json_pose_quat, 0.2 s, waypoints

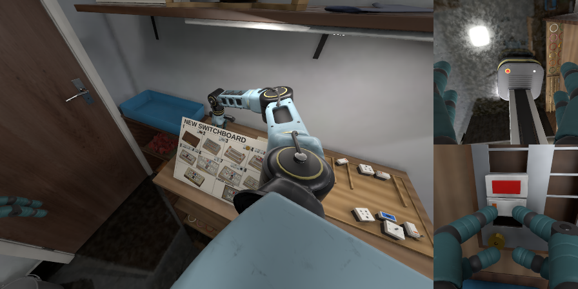R 459 -600 77, 1 -14 -99, -16 98 -14, 14, tips 19 -16 132, 19 14 132, -19 14 109, -19 -13 109. L 523 143 270, 0 0 -100, 0 -100 0, 112, tips 19 66 131, 19 -66 131, -19 -66 131, -19 66 131. Base. Head -54 46. Camera 100 -66 624, 40 -57 -72, -81 -58 0
{"right": {"position": [0.459, -0.600, 0.077], "rotation": [0.002, 0.080, -0.994, 0.069], "gripper": 0.014, "thumb": [0.019, -0.016, 0.132], "index": [0.019, 0.014, 0.132], "middle": [-0.019, 0.014, 0.109], "ring": [-0.019, -0.013, 0.109]}, "left": {"position": [0.523, 0.143, 0.270], "rotation": [0.000, -1.000, 0.000, 0.001], "gripper": 0.112, "thumb": [0.019, 0.066, 0.131], "index": [0.019, -0.066, 0.131], "middle": [-0.019, -0.066, 0.131], "ring": [-0.019, 0.066, 0.131]}, "base": [0.000, 0.000, 0.000], "head": [-0.949, 0.799]}

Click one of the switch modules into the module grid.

{"right": {"position": [0.460, -0.602, 0.097], "rotation": [-0.001, 0.080, -0.994, 0.070], "gripper": 0.015, "thumb": [0.019, -0.016, 0.131], "index": [0.019, 0.016, 0.132]}, "left": {"position": [0.523, 0.141, 0.271], "rotation": [0.001, -1.000, 0.000, 0.001]}, "head": [-0.946, 0.799]}
